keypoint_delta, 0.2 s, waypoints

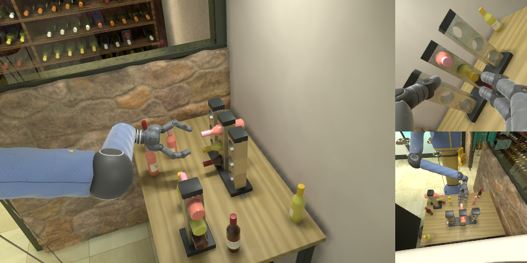R -109 798 973, 96 25 9, -17 83 -53, 72, tips 0 -49 177, 15 46 178, -15 46 178. Base. Camera 1010, -5 61 79, 100 8 0

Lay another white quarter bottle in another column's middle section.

R495493502505495481492515504t500500500i500501500m500500500 B500500500
